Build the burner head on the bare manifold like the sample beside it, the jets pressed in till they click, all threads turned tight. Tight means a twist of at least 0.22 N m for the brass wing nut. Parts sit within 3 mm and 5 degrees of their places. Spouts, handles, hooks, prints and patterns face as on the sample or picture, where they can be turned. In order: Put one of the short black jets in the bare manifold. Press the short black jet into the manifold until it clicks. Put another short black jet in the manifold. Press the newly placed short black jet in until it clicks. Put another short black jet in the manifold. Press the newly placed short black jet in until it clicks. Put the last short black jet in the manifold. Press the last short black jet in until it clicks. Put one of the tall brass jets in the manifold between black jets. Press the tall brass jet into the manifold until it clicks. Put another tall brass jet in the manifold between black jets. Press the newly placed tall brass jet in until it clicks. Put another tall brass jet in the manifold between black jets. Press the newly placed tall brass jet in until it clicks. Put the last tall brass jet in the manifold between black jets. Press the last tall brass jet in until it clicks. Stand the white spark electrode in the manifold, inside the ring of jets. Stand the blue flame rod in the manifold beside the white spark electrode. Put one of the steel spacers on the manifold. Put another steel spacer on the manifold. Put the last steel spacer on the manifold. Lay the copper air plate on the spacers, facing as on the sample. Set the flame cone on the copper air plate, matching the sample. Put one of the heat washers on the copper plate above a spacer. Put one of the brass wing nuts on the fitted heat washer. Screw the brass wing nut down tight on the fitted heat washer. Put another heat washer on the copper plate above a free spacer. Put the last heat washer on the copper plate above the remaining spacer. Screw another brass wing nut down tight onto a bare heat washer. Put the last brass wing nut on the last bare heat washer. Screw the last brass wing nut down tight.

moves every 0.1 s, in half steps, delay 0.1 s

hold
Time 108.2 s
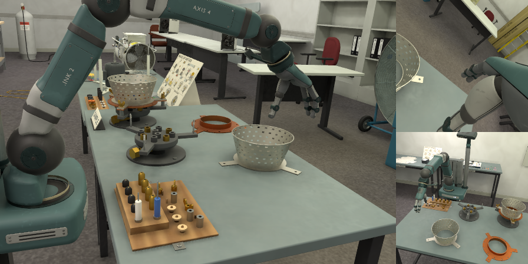C519 R561560476500600499595500531096t515488623i524605624m506606625e451497438

hold
Ri501500500
Ri502500500m501500500
Rm502500500
Rm502500500
hold
Ri501500500
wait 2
R500496500
R500486500e500486500
R500474500e500472500
R500462500e500460500
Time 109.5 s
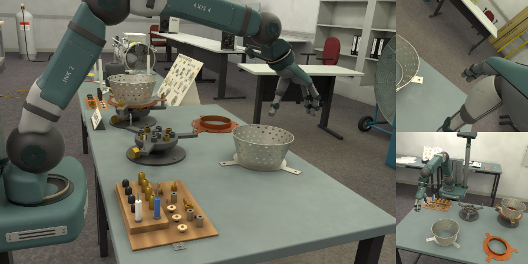C519 R561557476500600499595500531096t515488623i524605624m506606625e451494438

R500452500e500458500
R500448500e500456500
R500450500e500456500
R500456500e500456500
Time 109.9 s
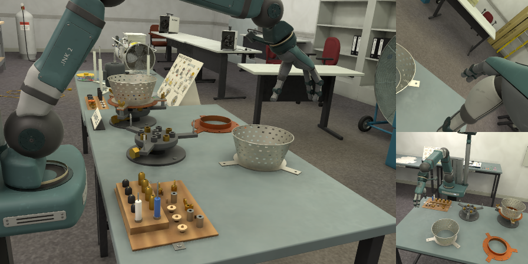C519 R561546476500600499595500531096t515488623i524605624m506606625e451485438

R500458500e500458500
R499460498e500458500
R500458500e500458500
R500456500e500458500
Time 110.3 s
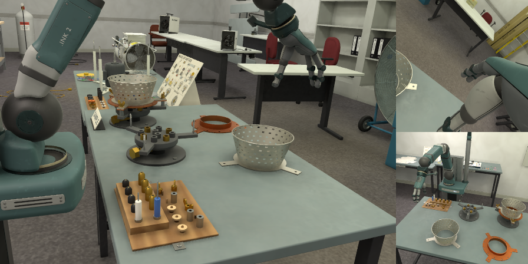C519 R561537476500600499595500531096t515488623i524605624m506606625e451476438

R500458500e500458500
R500460500e500458500
R500460500e500458500
R500458500e500458500
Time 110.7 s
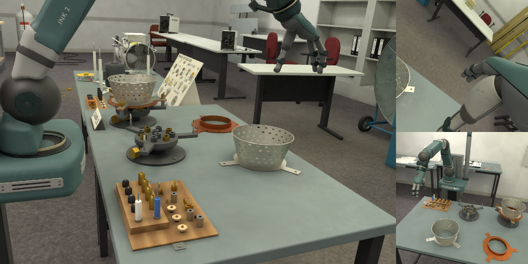C519 R561528476500600499595500531096t515488623i524605624m506606625e451467438

R500462500e500458500
R500472500e500460500
R500488500e500476500
hold
